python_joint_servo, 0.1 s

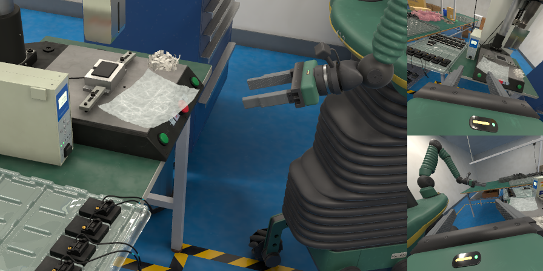R joints 75 50 26 114 38 87 27, 341 -246 1024, 17 98 -7, 99 -17 0, 110. L joints 46 31 14 138 117 56 11, 523 250 995, 84 -39 -37, -41 -91 4, 65. Torso joints 635. Camera 931 1366 1689, -22 -79 -57, -97 22 6
right.servo_j([1.306, 0.878, 0.461, 1.995, 0.655, 1.524, 0.472])
right.gripper.move(0.110)
left.servo_j([0.797, 0.535, 0.242, 2.402, 2.037, 0.982, 0.192])
left.gripper.move(0.065)
torso.move(0.635)

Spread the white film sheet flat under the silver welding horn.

right.servo_j([1.305, 0.877, 0.461, 1.996, 0.655, 1.524, 0.473])
left.servo_j([0.640, 0.521, 0.295, 2.280, 2.081, 0.708, 0.288])
left.gripper.move(0.054)
